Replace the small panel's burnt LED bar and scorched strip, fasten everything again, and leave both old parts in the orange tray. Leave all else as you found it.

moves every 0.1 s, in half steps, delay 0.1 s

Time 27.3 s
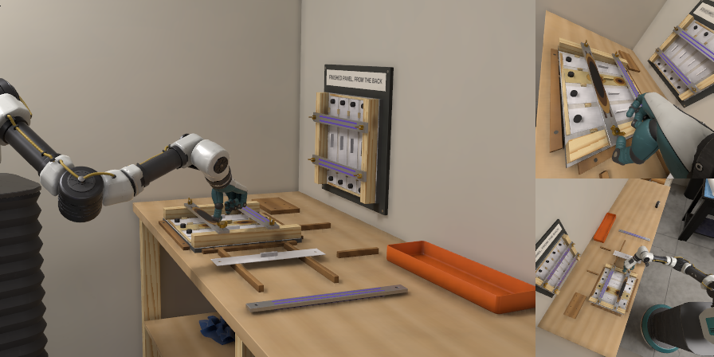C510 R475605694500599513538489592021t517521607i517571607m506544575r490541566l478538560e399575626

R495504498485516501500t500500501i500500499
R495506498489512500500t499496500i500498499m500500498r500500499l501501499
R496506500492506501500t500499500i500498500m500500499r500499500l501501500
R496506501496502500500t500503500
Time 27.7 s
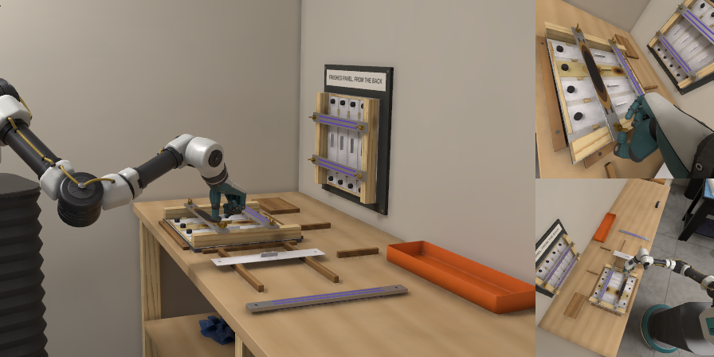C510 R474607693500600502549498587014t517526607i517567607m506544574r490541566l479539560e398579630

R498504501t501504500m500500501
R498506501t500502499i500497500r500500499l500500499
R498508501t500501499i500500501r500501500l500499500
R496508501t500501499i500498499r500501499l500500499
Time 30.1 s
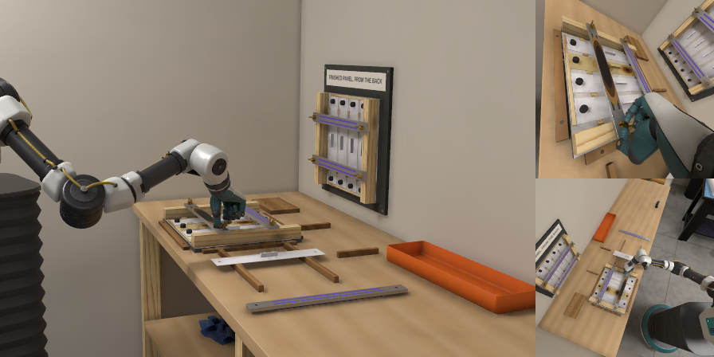C510 R474612693500600500535500594002t517534606i519558607m507544568r490540561l479540555e399580633

R498492501500460500500l500501498
R496490501500468500500l500501499
R496488501500480500500t500501499r500502499
R496486501500490500500
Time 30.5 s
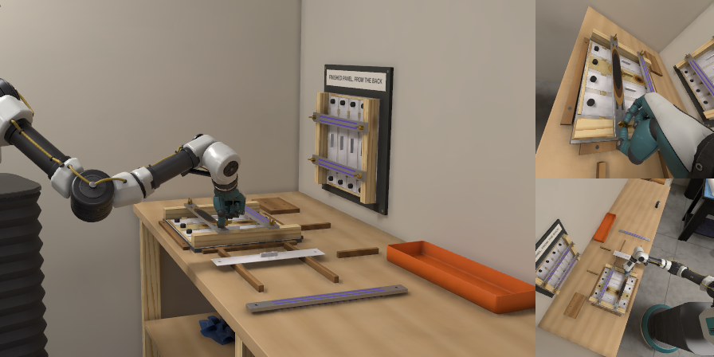C510 R474611693500600500509500600002t517534606i518558608m507544565r490541559l478541553e403578639

R498484501
hold
hold
hold
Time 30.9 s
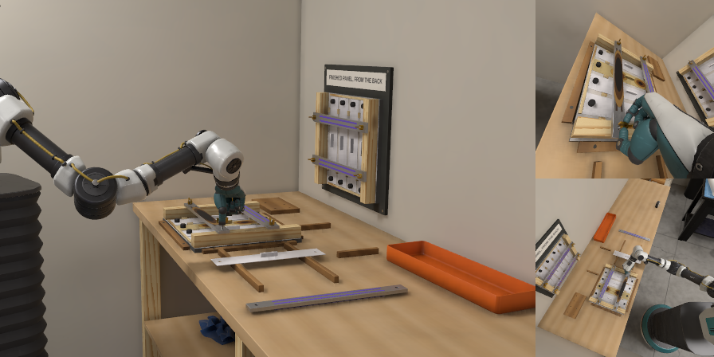C510 R474609693499600500504500600002t517534606i518558608m507544565r490542558l478541553e404577640

R497486499499502498500
R501478497499504498500m500500501r499500501l500500501
R512484487500514500500
R525500476500528500500
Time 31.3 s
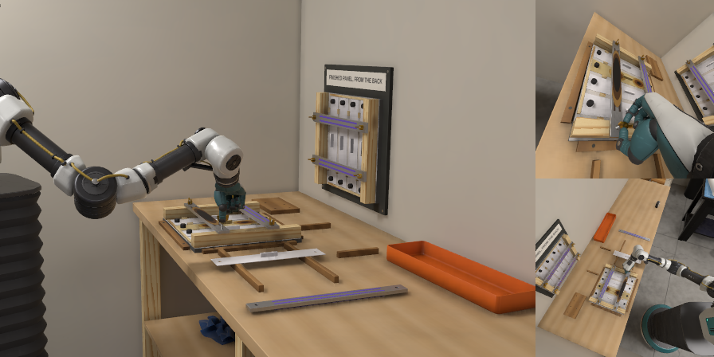C510 R475608693500600500506500600002t517534606i518558608m507544565r490542558l478541553e404577639

R538520460500542500500
R548532452500550500500
R553542448500554500500
R551544453499552498500t501502498i501496498r500500499
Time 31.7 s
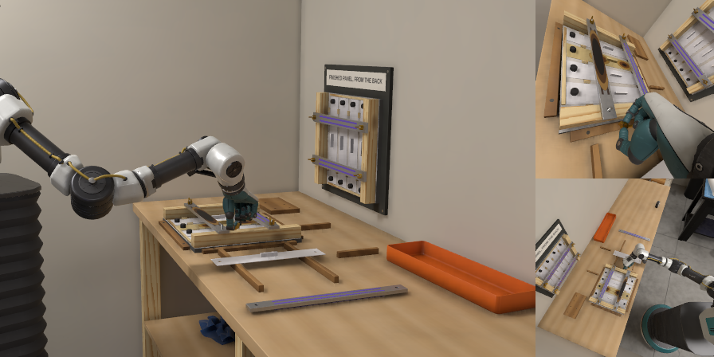C510 R483612685499600500535500594002t517534606i518558608m507544566r490542559l478541554e404576636

R543548460499546498500t501503498m500501499l501500499
R530544472499536498500t501504498i501495497m500501498r500501498l501501498
R515538484499520498500i501494497r500501498l500501498
R505532492499510498500t500505498m500500498r500501498
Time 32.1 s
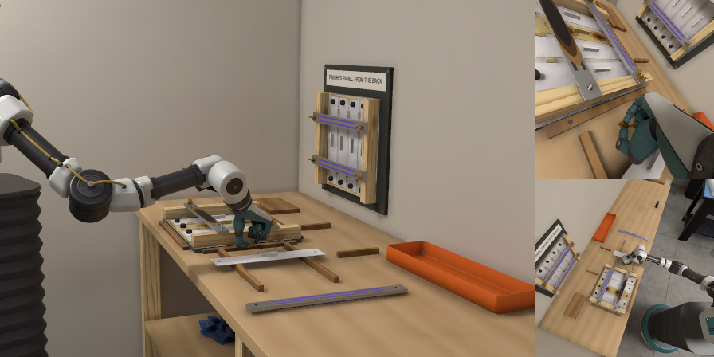C510 R492622678500600500560500580002t518534606i519558608m507545564r490543558l479542552e402578636

R499520498t500502499i501496498
R496510501t500501500i500497499m499500500
Rt500501499m500500502r500499501l501499501
hold
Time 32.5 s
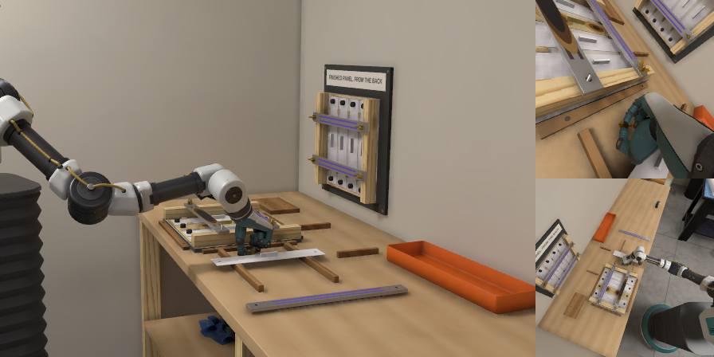C510 R492626677500600500562500578002t517534606i518558607m506545563r490543556l478542551e401579637

Rt501503498i501496498
Rm500500499
Rt500504498i501495497r500501499l500501499
Rt500505498i501494497
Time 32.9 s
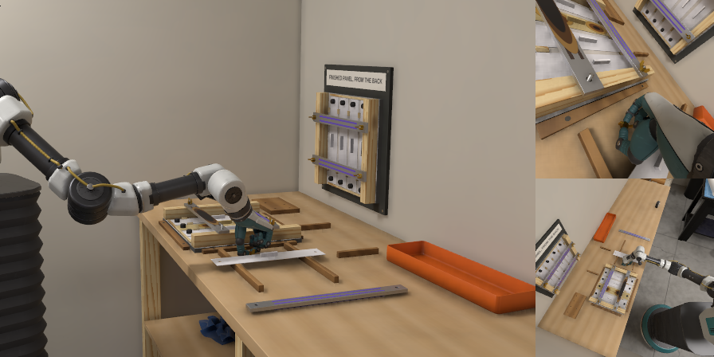C510 R492626677500600500562500578002t518534606i519558607m507545565r490542557l478541552e401579637

Rm500500499
Rr500500499
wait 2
Rt500503499i500497499
Rt500500499i500499500
Rt500498500i500502500
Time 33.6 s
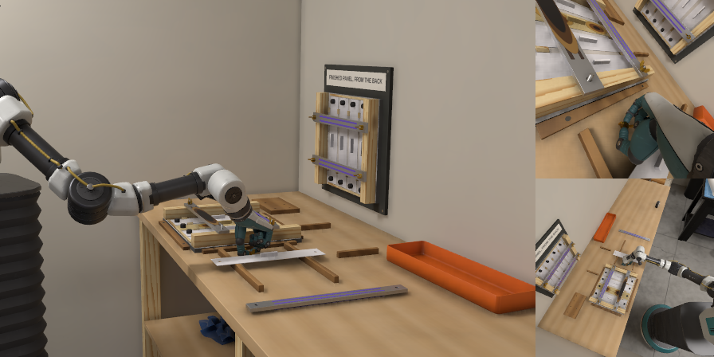C510 R492626677500600500562500578002t517534606i518558607m507545563r490543556l478542551e401579637

Rt500496501i499504500
Rt500497500
Rt500498500
Rt500498500
Rt500499500i500502501
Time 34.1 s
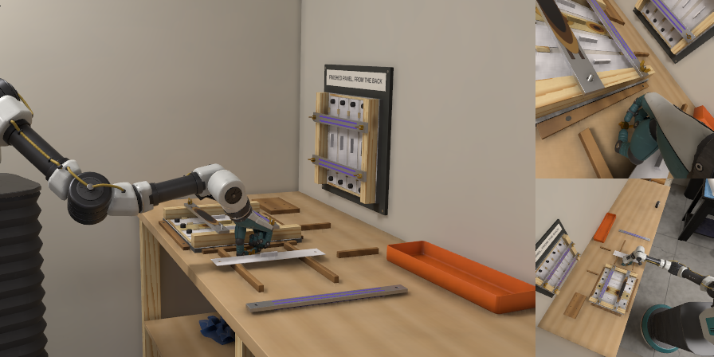C510 R492626677500600500562500578008t517530606i518561607m507545563r490543556l478542551e401580637

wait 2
R498482501t500501500
R498468501i499502501
R495454504500498500500m500499503r500499502l500499501
R486452514499494498500t500498501i499503500m500500506r500497503l500500503
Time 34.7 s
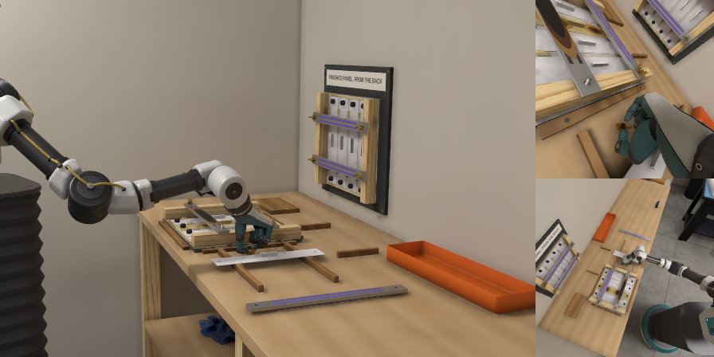C510 R492623677500600500562500578008t517530606i518563608m507545563r490543556l478542551e402579637

R471448530496484495500m500499507r500498506l500499504
R456446549495476491500m500500506r500499504
R444448562494470489500t500499500i500501500m500500505r500500503l501497504
R439456570494468489500r500500502l501498503
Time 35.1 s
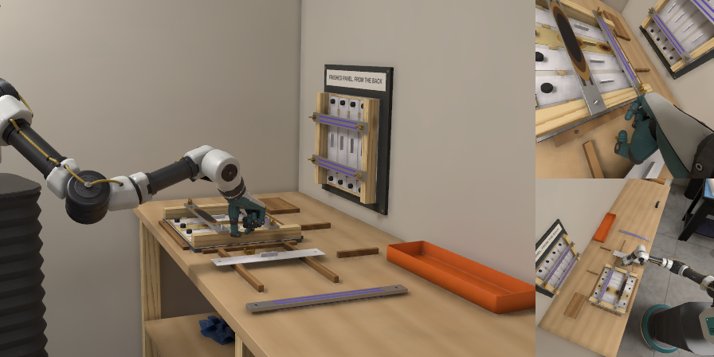C510 R487613684505600498552499585011t517529607i517566608m507544571r490540562l478541555e401578634

R436466573494466489500r500500502l501499503
R435474576495464487500m500500501r500500502
R433484577495462487500r500500502l500500502
R432494575497462486500r500500502l500500501
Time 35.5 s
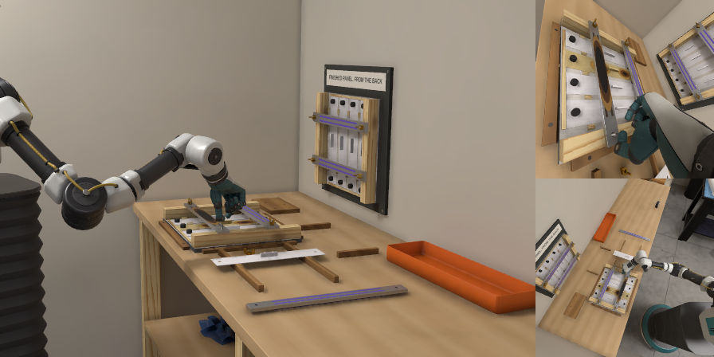C510 R474607698514599496530500595011t517528607i517566608m507544574r490540564l479539559e398582637

R432500575497464486500
R432504575499464485500
R433506577500464487500
R434510574500464487500
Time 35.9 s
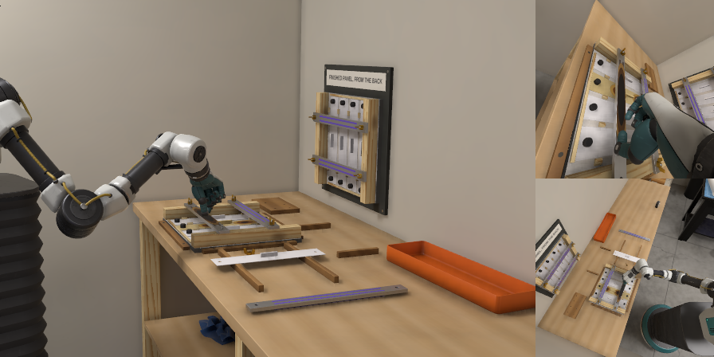C510 R462608713525597499505500600012t517528607i517566608m507544574r490540566l479539559e393591646

R434514574501464487500
R435520571501464485500
R442526562501468487500
R453530550503474490500
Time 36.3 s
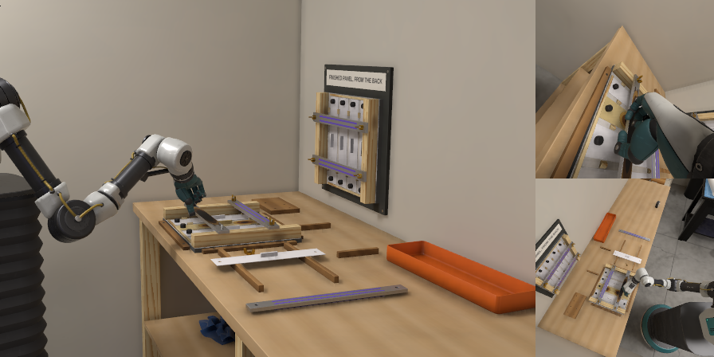C510 R449611728533594506481500598012t517528607i517566608m507544574r490540566l479539559e384599659

R471528530502486495500
R486524514501494497500
R493512505
R496502501
